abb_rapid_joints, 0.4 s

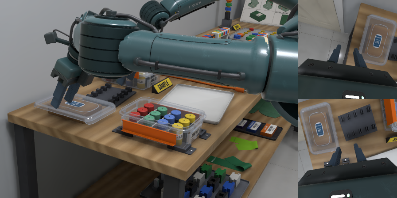R joints 107 22 -119 85 -96 59 -114, 598 -112 851, 42 -3 -91, 1 -100 4, 40. L joints 93 22 -98 74 71 -71 58, 634 114 848, 43 5 -90, 4 -100 -4, 40. Torso joints 282. Base. Camera 3 802 1213, 46 -81 -36, -86 -50 4
T_ROB_R: MoveAbsJ [107.5,22.0,-119.2,85.1,-96.0,59.3,-114.5], vmax, fine, tool0;
T_ROB_R: g_MoveTo 40.1;
T_ROB_L: MoveAbsJ [92.5,21.6,-98.4,73.9,71.3,-71.2,58.5], vmax, fine, tool0;
T_ROB_L: g_MoveTo 39.8;
Set_torso [282.1];
Set_base [0.0,0.0,0.0];

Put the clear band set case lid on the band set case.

T_ROB_R: MoveAbsJ [103.1,18.9,-118.0,72.9,-93.9,57.4,-124.2], vmax, fine, tool0;
T_ROB_L: MoveAbsJ [92.2,21.0,-98.3,73.1,71.1,-70.9,58.4], vmax, fine, tool0;
Set_base [-0.1,-0.1,0.0];
